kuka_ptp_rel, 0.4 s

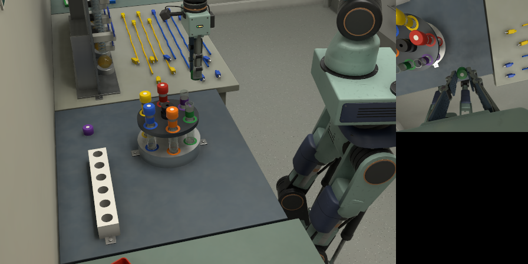R joints 17 22 3 118 -2 40 -26, 437 -107 170, 0 0 -100, 23 -97 0, 29. Torso joints 421. Camera 462 1125 853, -2 -80 -59, -100 3 -1

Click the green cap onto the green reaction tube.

PTP_REL {A1 -9.34, A2 -4.25, A3 2.42, A4 -1.20, A5 -0.45, A6 5.50, A7 11.93}
GRIP(0.0)
